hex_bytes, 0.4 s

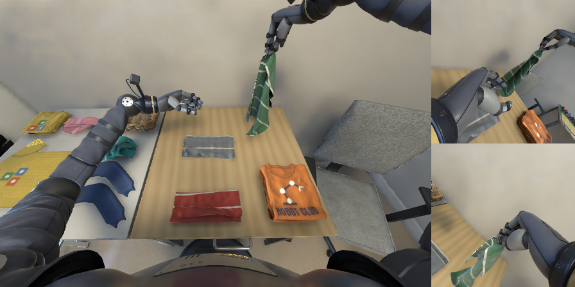R 177 195 543, -15 97 19, -32 -23 92, 0, tips 14 39 125, 21 50 125, 5 49 126, -13 47 121, -28 49 109. L -71 351 442, 91 26 -31, -32 0 -95, 36, tips 15 -22 125, 21 -73 125, 4 -73 125, -13 -73 122, -27 -75 109. Base. Head 0 52. Camera 1407, 0 79 61, 100 0 0

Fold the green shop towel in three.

96677D5E685085B773FFF80080080080080080080080080080080080080080080084A7C58397E48A38089F7800800800800800800800800800800800800800800800800800800800800
